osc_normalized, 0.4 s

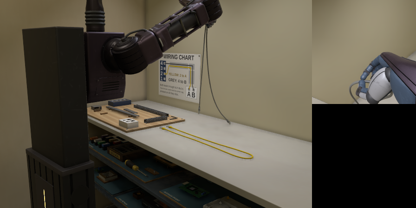R 651 -11 1366, 64 59 -49, 59 -79 -18, 0, tips 14 29 91, 16 41 92, 6 38 53, -9 36 48, -18 35 43. Base. Camera -539 -911 1287, 68 71 -20, 72 -69 0

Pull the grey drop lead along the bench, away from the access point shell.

[0.056, 0.120, 0.149, 0.016, 0.002, -0.045, 1.00, 0.000, 0.000, 0.000, 0.000, 0.000, 0.000, 0.000, 0.000, 0.000, 0.000, 0.000, 0.000, 0.000, 0.000, 0.000, 0.000, 0.000, 0.000]
